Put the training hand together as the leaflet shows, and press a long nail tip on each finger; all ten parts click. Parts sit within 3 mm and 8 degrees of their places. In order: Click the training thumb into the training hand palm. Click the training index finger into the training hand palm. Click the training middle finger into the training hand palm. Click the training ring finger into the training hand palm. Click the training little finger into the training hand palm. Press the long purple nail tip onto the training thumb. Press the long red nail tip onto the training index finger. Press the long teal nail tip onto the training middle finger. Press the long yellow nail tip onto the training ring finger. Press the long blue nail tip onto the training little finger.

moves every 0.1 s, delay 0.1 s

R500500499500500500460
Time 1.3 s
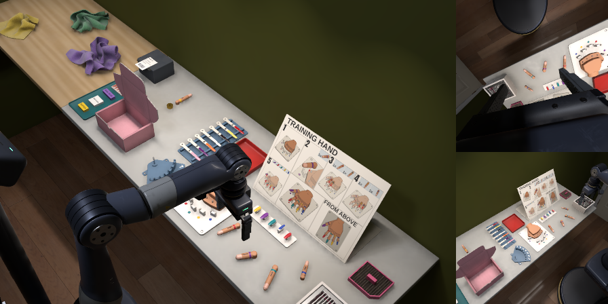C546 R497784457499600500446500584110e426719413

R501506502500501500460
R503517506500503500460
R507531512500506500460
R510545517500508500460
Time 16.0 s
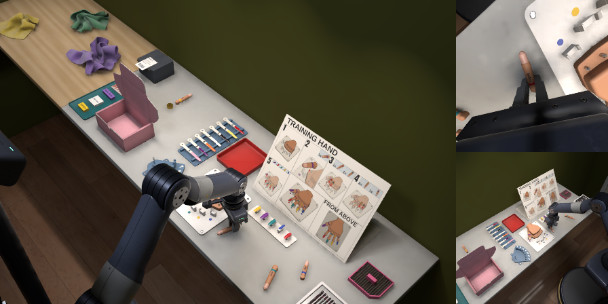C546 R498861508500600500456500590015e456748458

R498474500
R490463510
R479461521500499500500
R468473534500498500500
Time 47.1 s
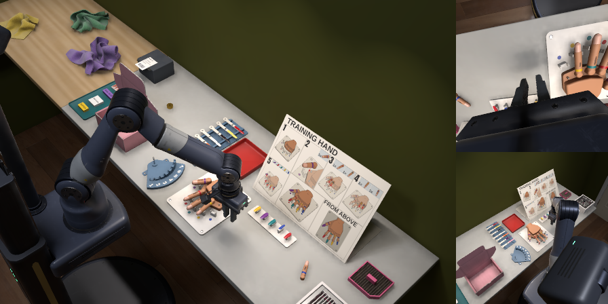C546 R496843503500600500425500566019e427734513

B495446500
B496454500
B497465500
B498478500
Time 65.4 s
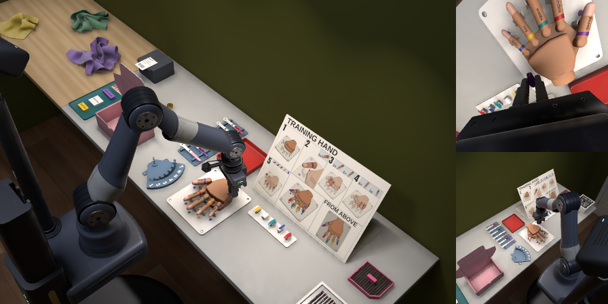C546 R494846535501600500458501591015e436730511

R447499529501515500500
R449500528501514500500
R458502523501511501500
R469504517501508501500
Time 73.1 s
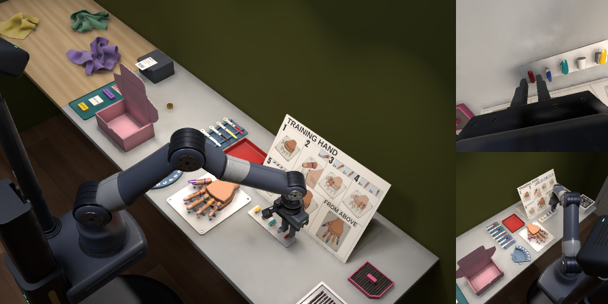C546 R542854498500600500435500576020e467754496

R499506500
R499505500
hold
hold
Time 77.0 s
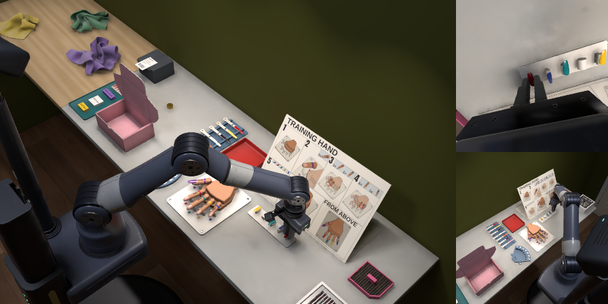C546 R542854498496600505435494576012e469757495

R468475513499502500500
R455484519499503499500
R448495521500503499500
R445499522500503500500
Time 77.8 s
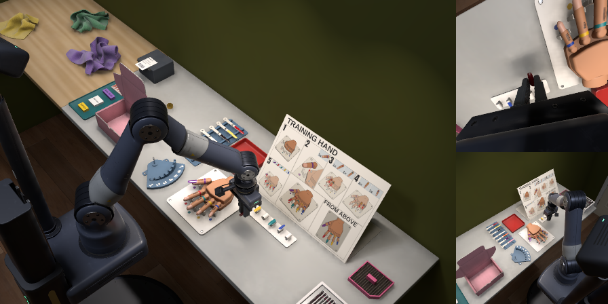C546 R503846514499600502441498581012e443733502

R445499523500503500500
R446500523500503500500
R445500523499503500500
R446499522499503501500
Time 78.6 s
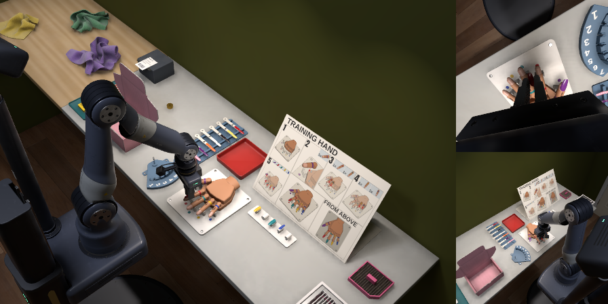C546 R459847532500600499449501586012e415721506

R494508503
R500505500
hold
hold
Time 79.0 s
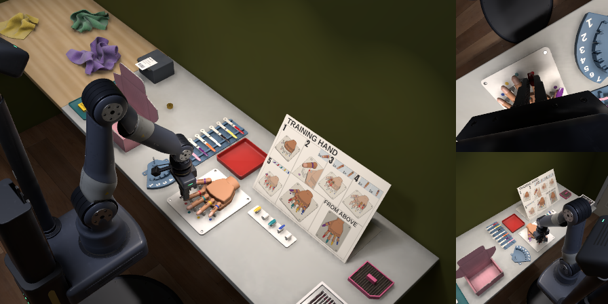C546 R456850533500600500449500586012e415722508

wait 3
R501500499
hold
hold
R500500500
hold
R500500500500500500504
hold
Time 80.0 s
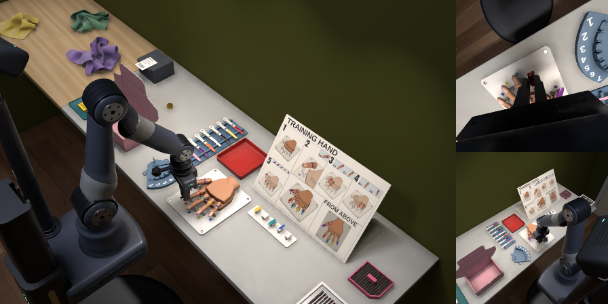C546 R456850533500600500449500586012e416722508

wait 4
R499503500502501500500
R499506500503501499500
R500507500
R500506500
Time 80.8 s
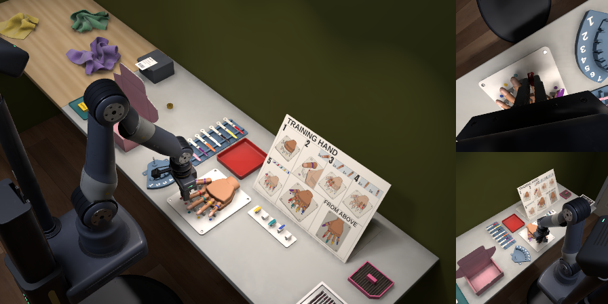C546 R456851533500600502450498587012e417722508

R500506500
R500506499
R500507499
R500508499
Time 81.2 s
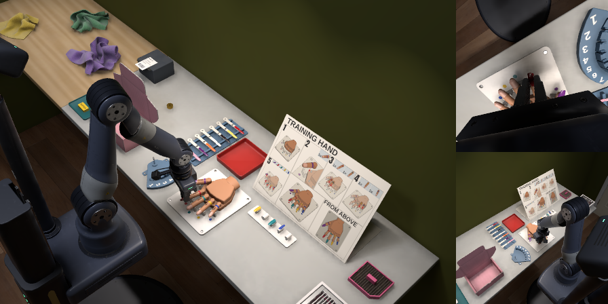C546 R456853533501600503450498587012e418723509

R500508499
hold
R500503499
R500500499
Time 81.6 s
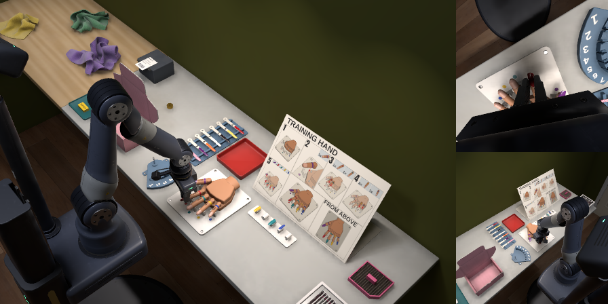C546 R456853533501600503450498587012e419723509

R500499499
hold
hold
R500499499500501500510
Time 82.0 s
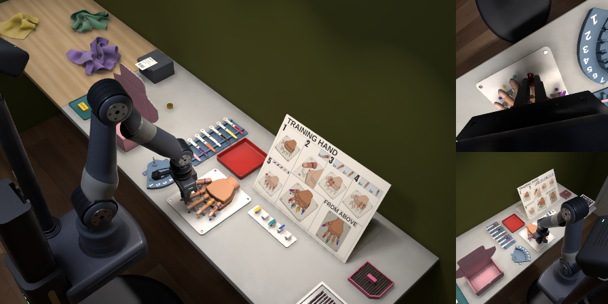C546 R456853533500600502450498587012e418723509

R500499499500501500505
R500500500
hold
hold
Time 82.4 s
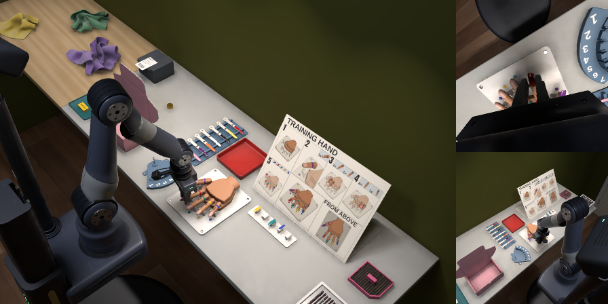C546 R456853533500600502451498587017e418723509

hold
R503489498500499500505
R510479496
R529482490500498500500
R548491485499497500500
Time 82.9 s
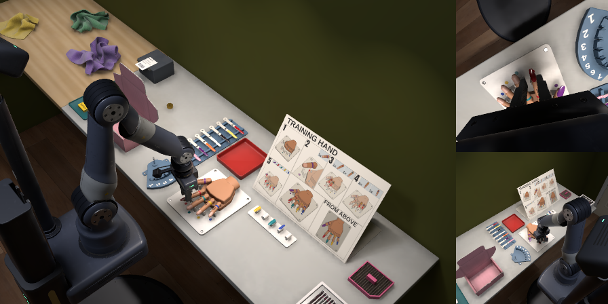C546 R457850533500600502450498587022e416722507

R558497482499496500500
R560500481499496500500
R561501481499496500500
R560500481499496500500
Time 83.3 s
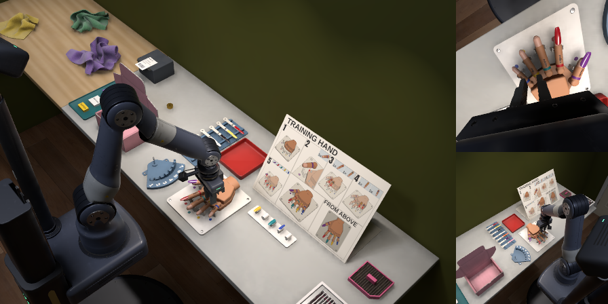C546 R482846526500600502445498584022e428726506

R561500481499495499500
R561500481499495499500
R559500481499496499500
R557501482499496500500
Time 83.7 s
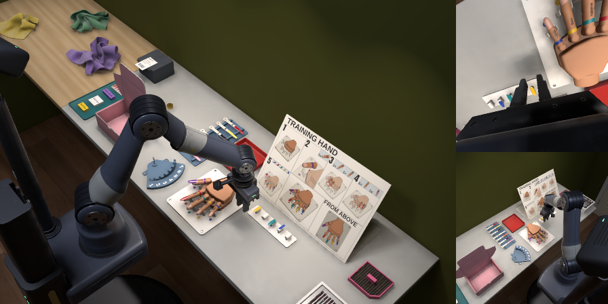C546 R508846518499600501440499580022e445734505

R546507486500497500500
R532513490500498499500
R516513494
R504510499
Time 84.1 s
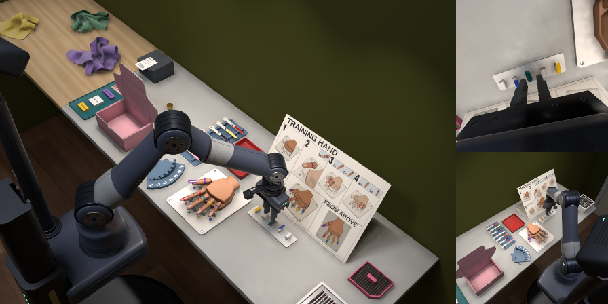C546 R529849512499600501436499577022e459745502

R500505500
hold
hold
hold
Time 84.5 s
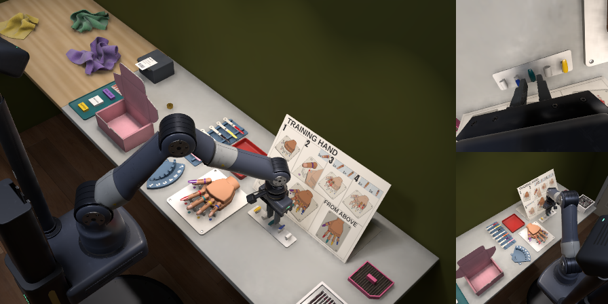C546 R530852511500600500436499577022e461747502

hold
hold
R498499501
hold
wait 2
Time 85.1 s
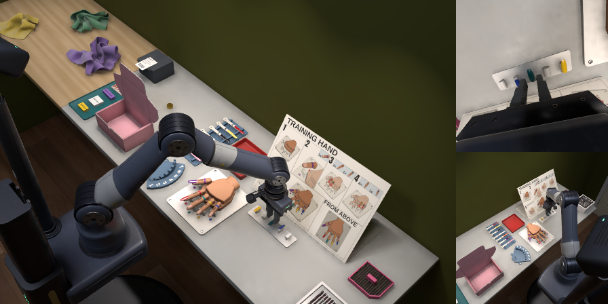C546 R530852512500600500436500577022e460747503

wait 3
R499504499499499500500
R499509499499498500500
R499510500
R499507500
R500504499
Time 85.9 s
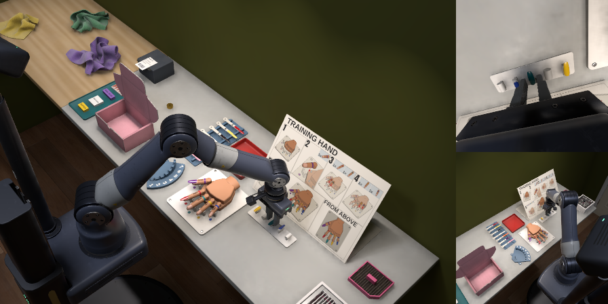C546 R530855511500600500435500576022e461748503

R500502499
hold
R499500500500500500494
hold
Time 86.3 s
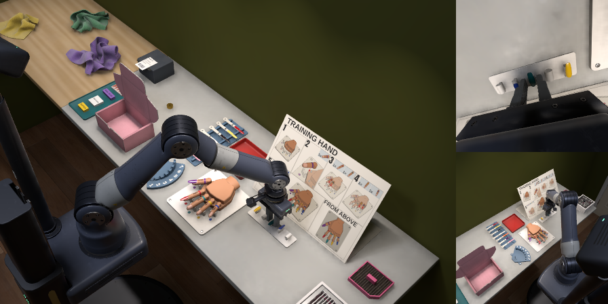C546 R530857511500600500435500576022e462749503

R499499500500500500494
R499499500500500500494
hold
R499499500500500500495
hold
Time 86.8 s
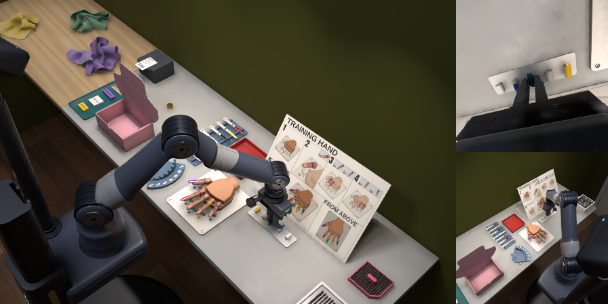C546 R530857511500600500434500575014e462749503

hold
R499488500500500499507
R496477500
R479471503501500500500
R461477507
R448485509501501501500
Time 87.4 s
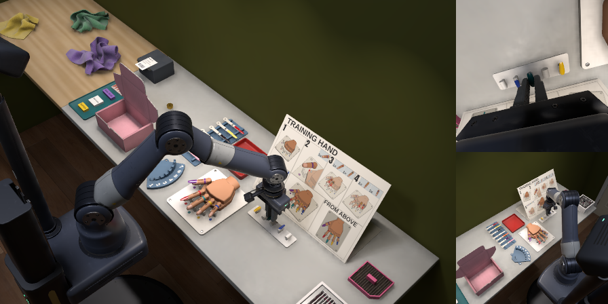C546 R526850512500600500434500575013e457743503

R441495510502501502500
R439499511502501502500
R439499510501501502500
R438500511502501502500
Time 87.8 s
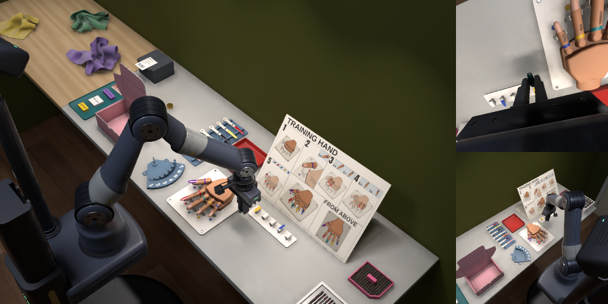C546 R502846516499600502435498576013e441731503

R439500511502501502500
R440499510502501502500
R442500510
R452503508
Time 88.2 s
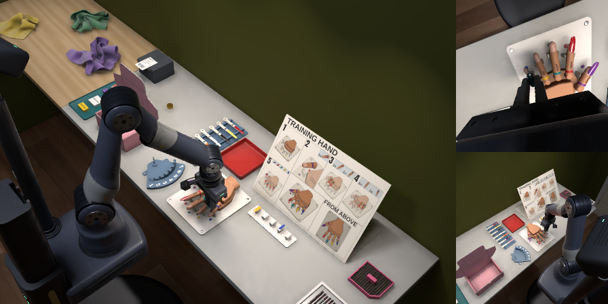C546 R475846521497600504437495577013e424724503

R465507506501500501500
R481509504
R493508501
R499505500
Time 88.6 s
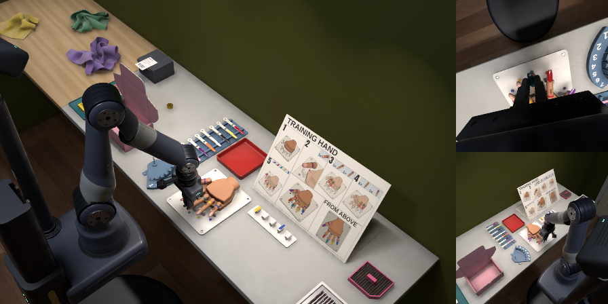C546 R459848524496600505437494577013e416721503

hold
hold
hold
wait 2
R501501499
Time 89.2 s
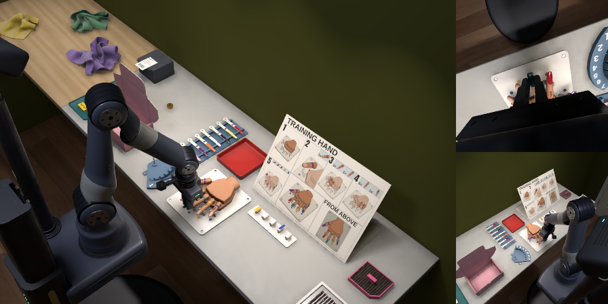C546 R459850524496600505437493577013e417722503

hold
hold
hold
R500499500500500500504
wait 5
R500503500501501500500
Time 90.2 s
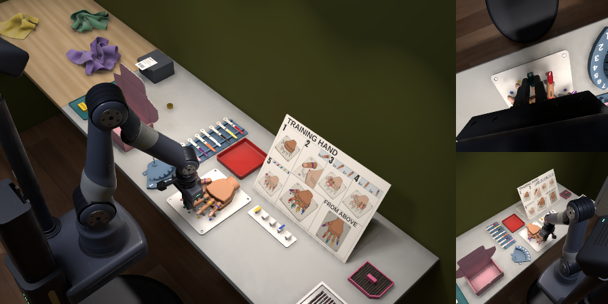C546 R459850524496600505437493577013e418722503

R500506501
R500507501501500500500
R499506500
R500506499
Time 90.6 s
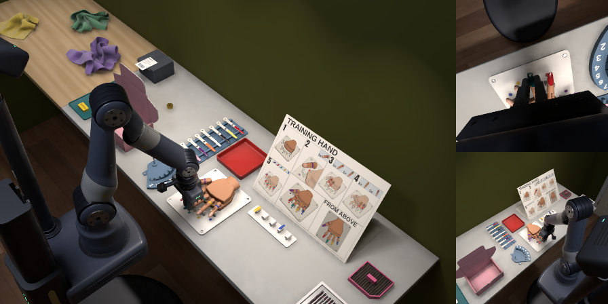C546 R459852524496600507437492578013e420722504

R500507500
R500508500
R500509500
hold
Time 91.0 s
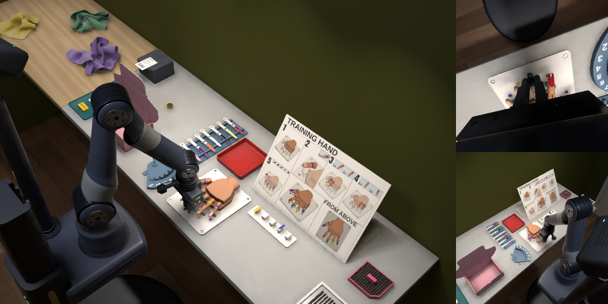C546 R459853524496600507437492578013e421723504

hold
R499504499
R499501499
hold
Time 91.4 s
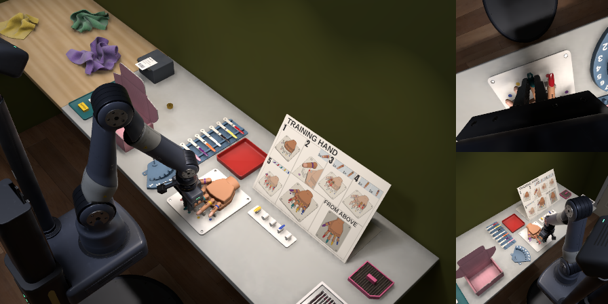C546 R459853524496600507437492578013e421723504

R499501499
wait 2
R499501499500500501510
R499501499500500501505
hold
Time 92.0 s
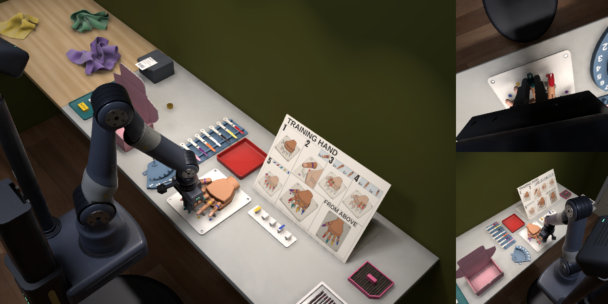C546 R459853524496600507437492578016e421723504

R500499500
hold
hold
hold
R501492500498501499500
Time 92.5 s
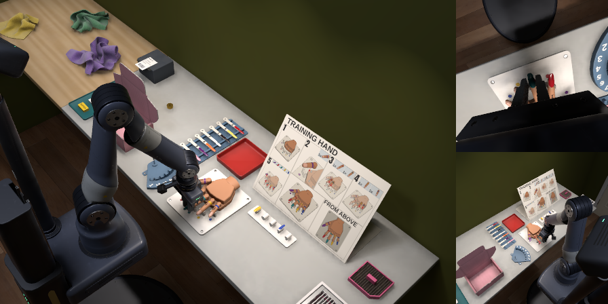C546 R459853524495600507437492578018e421723504

R502486501496501497500
R502487502496500497500
R502492502496500497500
R502497501
